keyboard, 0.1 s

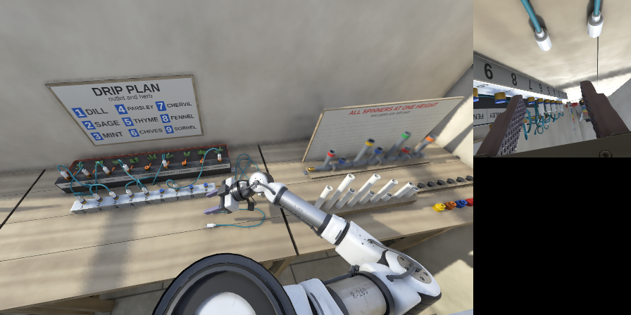R -103 585 323, -82 58 -1, 0 -1 -100, 58. Base. Head -9 46. Camera 656, 0 72 69, 100 0 0

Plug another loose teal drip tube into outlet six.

> f2
